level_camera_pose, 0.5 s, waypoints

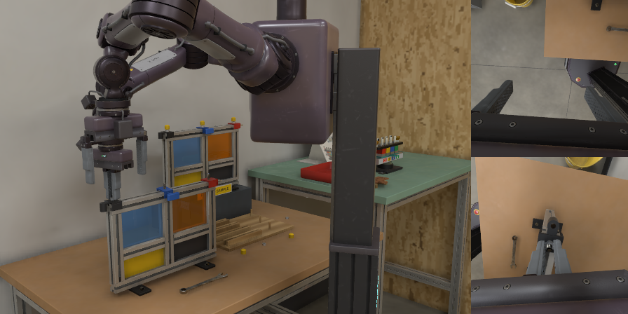R -324 344 1294, 0 100 0, -87 0 49, 12. L -248 228 1029, 0 100 0, 72 0 69, 110. Base. Camera 1344, 0 19 98, 100 1 0
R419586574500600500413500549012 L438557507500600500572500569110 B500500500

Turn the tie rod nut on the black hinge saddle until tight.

R419586574500600500509500600000
